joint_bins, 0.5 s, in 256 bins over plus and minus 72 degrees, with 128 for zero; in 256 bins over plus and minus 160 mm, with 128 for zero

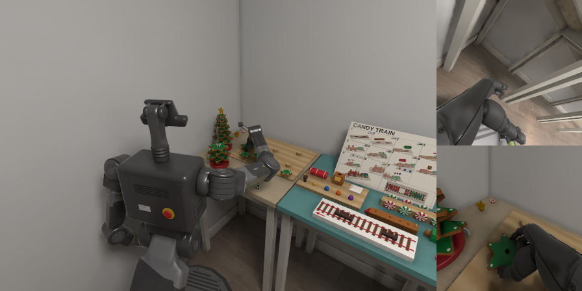R joints 73 25 -55 59 51 -58 49, 724 -172 887, 10 40 -91, 97 -24 0, 40, tips 15 10 124, 16 85 126, 6 43 69, -10 40 61, -21 39 55. L joints -12 13 -29 61 127 -39 -47, 180 0 493, -18 -96 -22, -94 10 33, 96, tips 15 12 123, 21 -106 124, 4 -106 125, -13 -107 122, -28 -104 102. Torso joints 240. Base. Camera -620 -468 1670, 82 31 -49, 32 -95 -6

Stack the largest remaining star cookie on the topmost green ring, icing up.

136 130 132 135 137 116 120 66 128 128 128 128 128 128 128 128 125 128 129 125 127 128 126 128 128 128 128 128 128 128 255 128 128 128 128 128 128 128 128 128 128 128 128 128 128 128 128 128 128 128
